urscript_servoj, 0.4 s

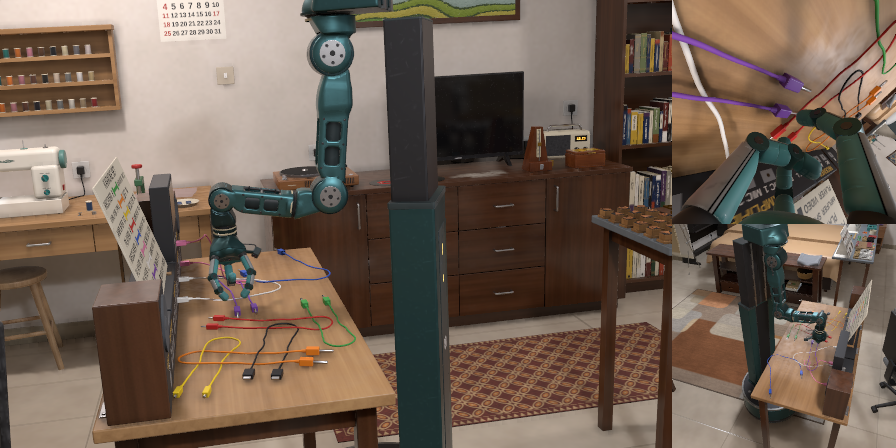R joints -21 -2 102 -6 -99 -99, 329 144 44, -28 51 -82, -39 72 58, 37, tips 0 30 107, 22 13 152, -22 13 153. Torso joints 767. Base. Camera -365 1795 628, 24 -94 -23, -97 -24 -5
servoj([-0.3650, -0.0306, 1.7803, -0.1117, -1.7351, -1.7236])
rq_move(191)
set_thumb([0.000, 0.030, 0.107])
set_index([0.022, 0.013, 0.152])
set_middle([-0.022, 0.013, 0.153])
set_torso([0.767])
set_base([0.000, 0.000, 0.0000])

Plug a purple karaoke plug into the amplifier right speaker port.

servoj([-0.3772, -0.0330, 1.7692, -0.1156, -1.7171, -1.7342])
set_base([0.000, 0.000, 0.0001])
